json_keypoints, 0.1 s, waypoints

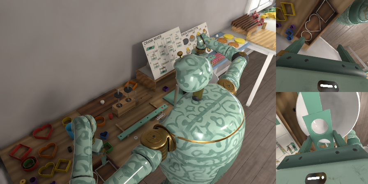R 416 -582 1072, 0 -1 -100, -100 0 0, 68. L 256 415 1118, 0 1 -100, -86 -50 0, 110. Base. Camera -271 621 1943, 56 -51 -65, -67 -74 0
{"right": {"points": [415.6, -581.5, 1191.8, 459.4, -582.0, 1071.8, 371.6, -582.4, 1071.9]}, "left": {"points": [256.5, 414.3, 1237.7, 199.7, 382.6, 1117.8, 312.1, 447.9, 1117.7]}, "base": [0.0, 0.0, 0.000]}

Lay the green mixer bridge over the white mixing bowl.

{"right": {"points": [410.1, -581.8, 1190.7, 449.6, -581.0, 1071.0, 372.2, -581.1, 1070.5]}, "left": {"points": [256.9, 414.1, 1237.9, 200.0, 382.3, 1118.0, 312.5, 447.6, 1117.9]}, "base": [0.0, 0.4, 0.000]}
